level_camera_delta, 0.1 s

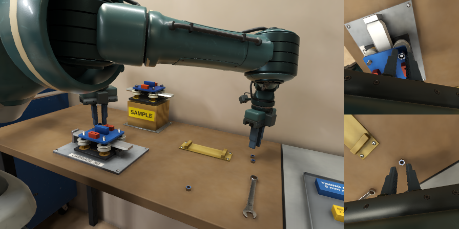R 294 312 673, 0 100 0, 78 0 62, 19. L -230 280 711, 0 100 0, 81 0 59, 18. Base. Camera 365, 2 32 95, 100 -6 0

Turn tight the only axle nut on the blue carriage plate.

R500500500 L500500500500459500500
